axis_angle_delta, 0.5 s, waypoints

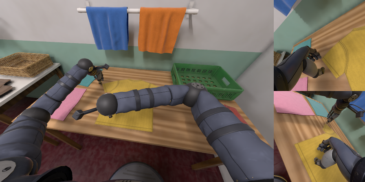R 377 195 70, 0 0 -100, 85 52 0, 31, tips 16 26 123, 21 71 125, 4 74 125, -12 75 122, -27 77 109. L 631 355 65, 0 -1 -100, -96 -28 1, 36, tips 15 -24 124, 21 -74 125, 4 -77 125, -12 -77 122, -27 -79 109. Base. Head 8 45. Camera 131 12 506, 70 10 -71, 14 -99 0

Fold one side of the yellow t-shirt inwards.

right position: -1.7 7.5 -3.3; rotation: 0.04 0.01 1.00 6.2; gripper: 3.2; thumb: 0.0 -0.3 0.1; index: 0.0 0.0 0.0; middle: 0.0 -0.3 0.0; ring: 0.0 -0.4 0.0; little: 0.0 -0.4 0.0
left position: 2.0 0.4 -2.8; rotation: 0.01 -0.02 1.00 3.7; gripper: 3.8; thumb: -0.1 0.4 0.1; index: 0.0 0.1 0.0; middle: 0.0 0.4 0.1; ring: 0.0 0.3 0.0; little: 0.0 0.2 0.0
base: 0.0 0.0 0.0
